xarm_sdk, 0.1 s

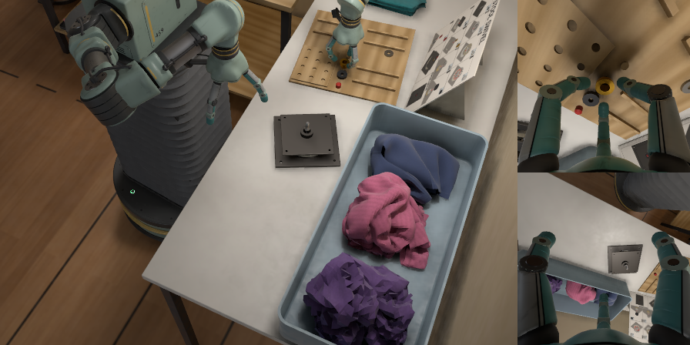R 443 -181 1117, 0 0 -100, 0 100 0, 142, tips 0 -82 147, 71 41 147, -71 41 147. L 512 349 828, 0 0 -100, 8 100 0, 45, tips 0 31 147, 27 -16 147, -26 -15 146. Base. Camera 987 -871 2110, -31 46 -83, 84 54 -2
right.set_servo_cartesian([443.5, -181.1, 1116.9, 180.0, -0.1, 180.0])
right.set_gripper_position(850)
right.move_thumb(0.0, -81.8, 146.7)
right.move_index(70.7, 40.8, 146.7)
right.move_middle(-70.7, 40.8, 146.7)
left.set_servo_cartesian([511.9, 349.1, 828.4, -180.0, 0.1, 175.5])
left.set_gripper_position(271)
left.move_thumb(0.0, 30.8, 146.7)
left.move_index(26.6, -15.5, 146.8)
left.move_middle(-26.4, -15.3, 146.4)
base.move(0.0, 0.0, 0.0)

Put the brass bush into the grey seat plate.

right.set_servo_cartesian([443.6, -180.9, 1116.8, 180.0, -0.1, 180.0])
left.set_servo_cartesian([513.0, 349.7, 818.5, -180.0, 0.1, 175.5])
left.set_gripper_position(270)
left.move_thumb(0.0, 30.9, 146.7)
left.move_index(27.0, -15.5, 146.8)
left.move_middle(-25.9, -15.4, 146.3)
base.move(0.0, -0.1, 0.0)
